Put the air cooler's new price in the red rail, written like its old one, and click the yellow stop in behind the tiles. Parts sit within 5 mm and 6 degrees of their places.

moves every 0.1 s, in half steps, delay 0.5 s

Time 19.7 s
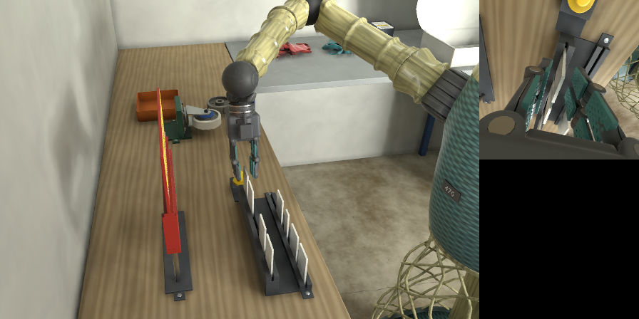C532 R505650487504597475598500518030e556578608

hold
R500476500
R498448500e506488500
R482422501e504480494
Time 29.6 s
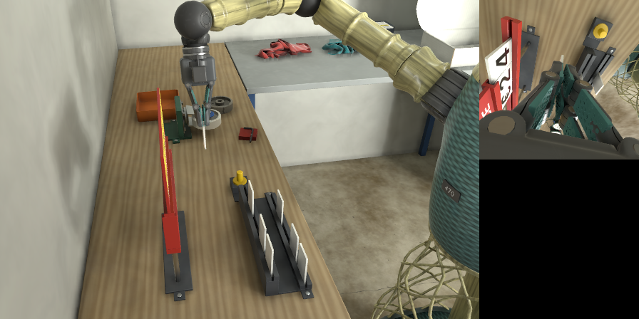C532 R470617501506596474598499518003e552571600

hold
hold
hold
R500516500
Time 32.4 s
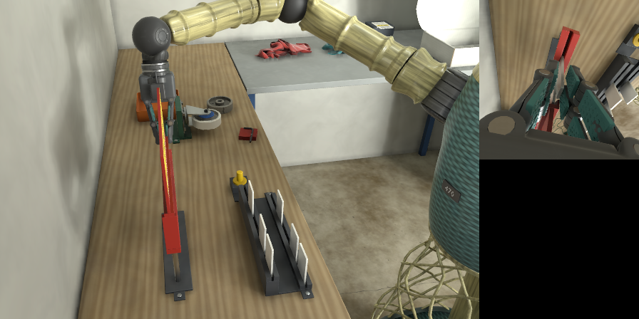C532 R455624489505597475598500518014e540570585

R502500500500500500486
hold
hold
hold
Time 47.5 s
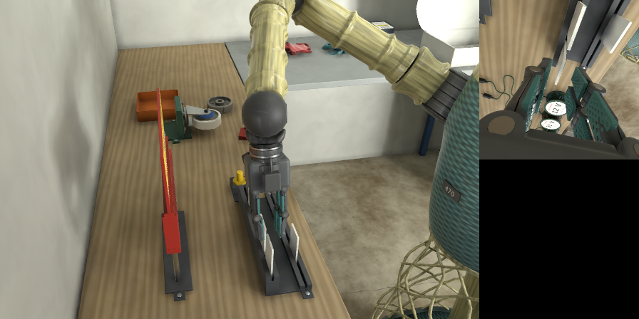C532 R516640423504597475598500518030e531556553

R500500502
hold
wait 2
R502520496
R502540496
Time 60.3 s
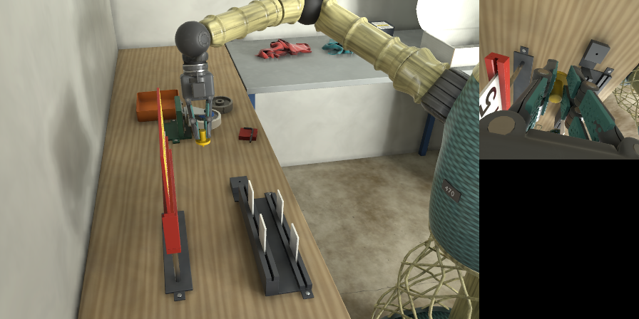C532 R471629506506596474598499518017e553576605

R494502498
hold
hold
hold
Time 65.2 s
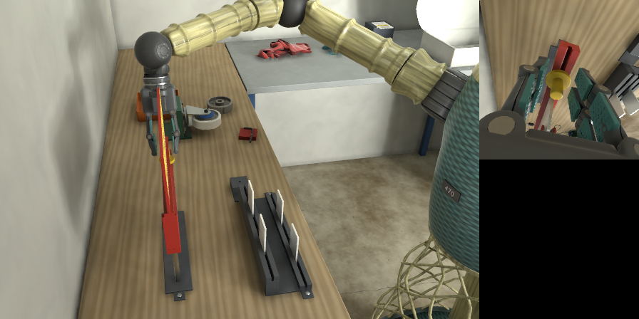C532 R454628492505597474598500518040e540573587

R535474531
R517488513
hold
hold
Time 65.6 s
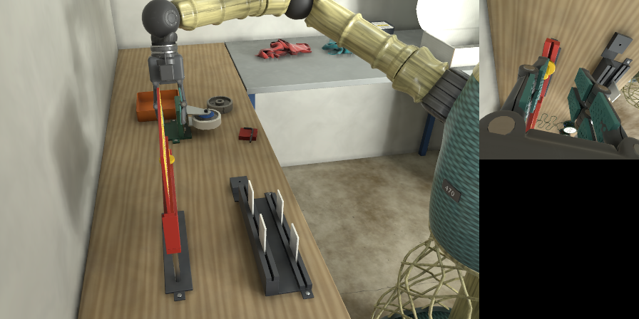C532 R462614501504596474598501518040e549569596

hold
hold
hold
hold
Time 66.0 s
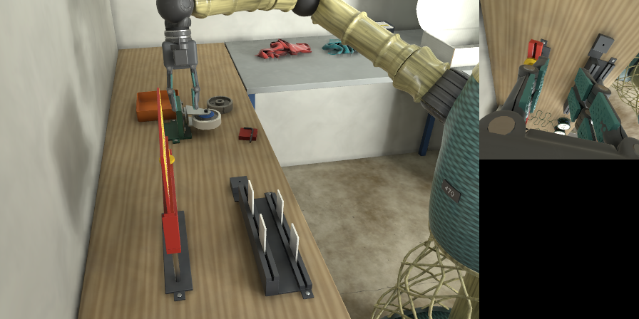C532 R467610505504597474598500518040e552569600

hold
R502500500
hold
hold
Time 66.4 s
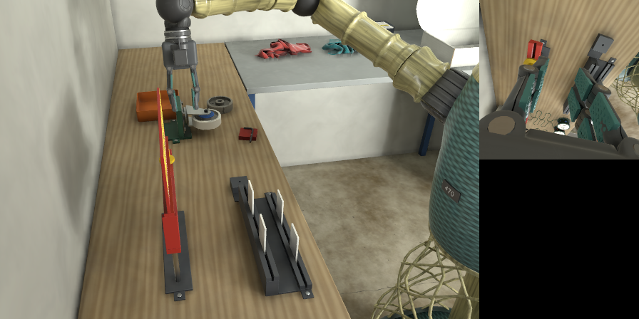C532 R467610505505597474598500518040e552569600

hold
hold
hold
hold
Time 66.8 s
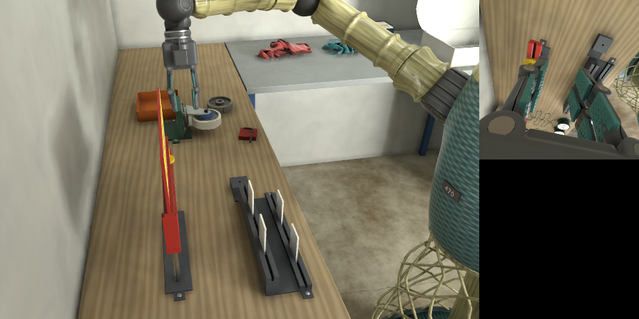C532 R467610505505597474598500518040e552569600

hold
hold
hold
hold
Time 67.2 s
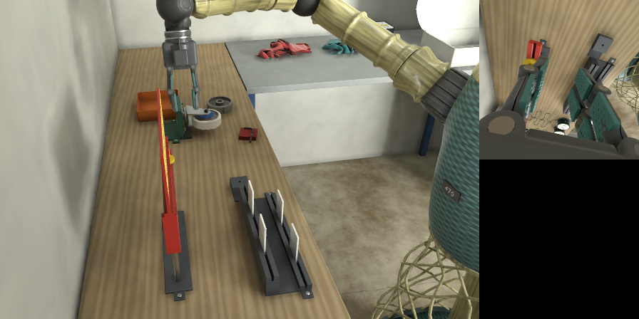C532 R467610505505597474598500518040e552569600

done
